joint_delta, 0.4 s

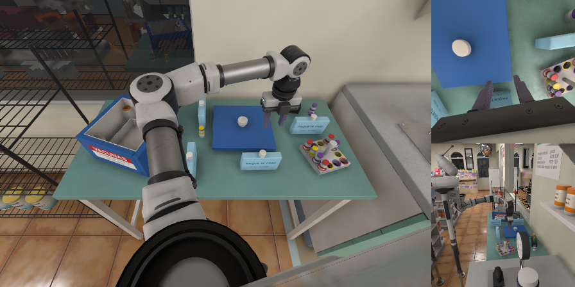R joints -8 96 88 97 84 91 102, 640 -344 119, -1 -1 -100, -18 -98 1, 44. Torso joints 613. Base. Head -16 52. Camera 243 -20 597, 59 -17 -79, -27 -96 0

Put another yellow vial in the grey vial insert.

R349499494544501502588500
